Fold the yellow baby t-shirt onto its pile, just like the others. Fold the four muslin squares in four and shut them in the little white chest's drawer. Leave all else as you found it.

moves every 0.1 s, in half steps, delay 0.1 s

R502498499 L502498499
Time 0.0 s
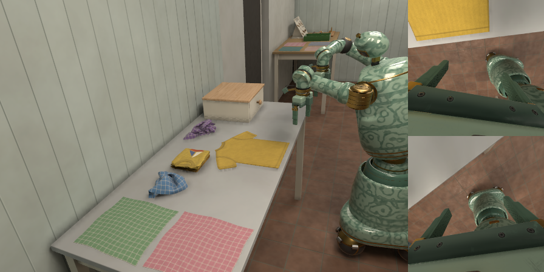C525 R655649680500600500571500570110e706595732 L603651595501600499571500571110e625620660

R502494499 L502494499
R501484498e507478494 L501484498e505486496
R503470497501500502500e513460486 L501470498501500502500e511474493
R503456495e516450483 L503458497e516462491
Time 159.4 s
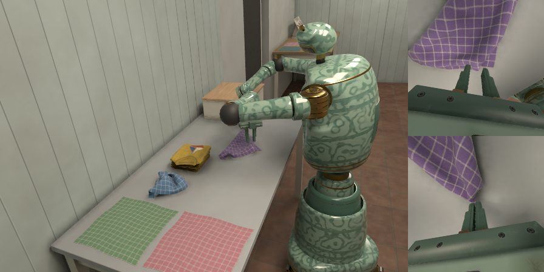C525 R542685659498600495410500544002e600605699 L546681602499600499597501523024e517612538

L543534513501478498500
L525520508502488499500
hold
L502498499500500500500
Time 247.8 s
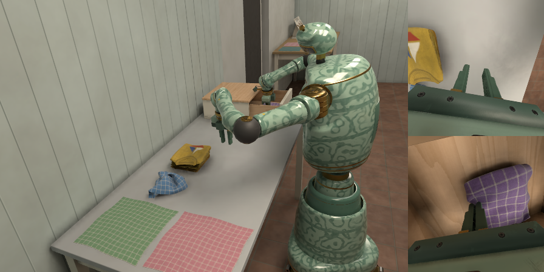C525 R587683713510597522543476587002e649608714 L510657562506600507581499441028e526608489

R502500499500500500520
hold
hold
hold
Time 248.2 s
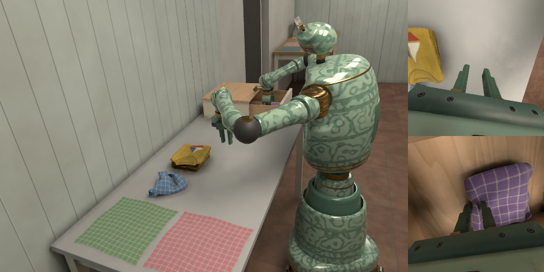C525 R587682713511597522542476587021e649608714 L510657562506600507581499441028e526608489

R499502498498500501500
R496500493493500504500
R494498487485500506500
R490494480480500510500
R489488476478500510500
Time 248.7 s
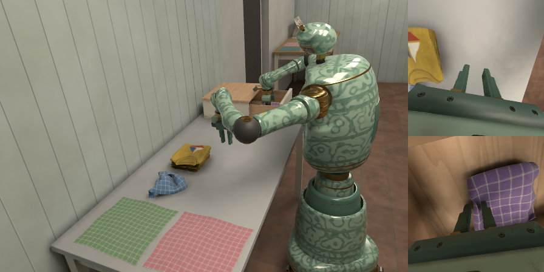C525 R586682710507599513543485589022e651608714 L510657562506600507581499441028e526608489

R490480478480498510500
R491470484484500509500
R491458490489500505500
R493450496495500504500
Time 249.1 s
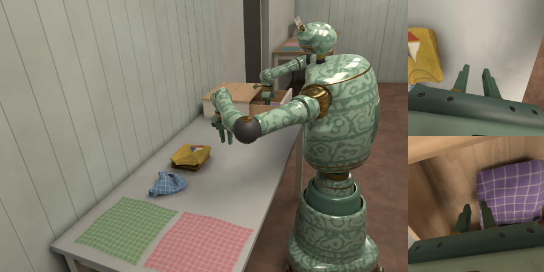C525 R584676707501600501543499590022e654606714 L510657562506600507581499441028e526608489

R492448502
R493450504498500501500
R491452505
R487454506
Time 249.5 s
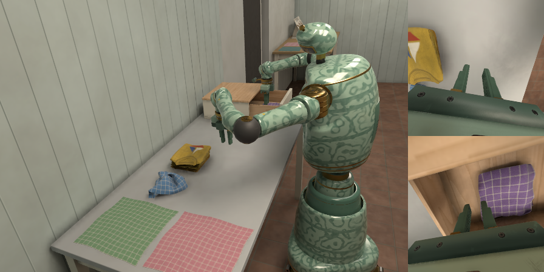C525 R582666707500600500543500590022e654604714 L510657562506600507581499441028e526608489

R488456508
R488462508
R488466508
R489472507
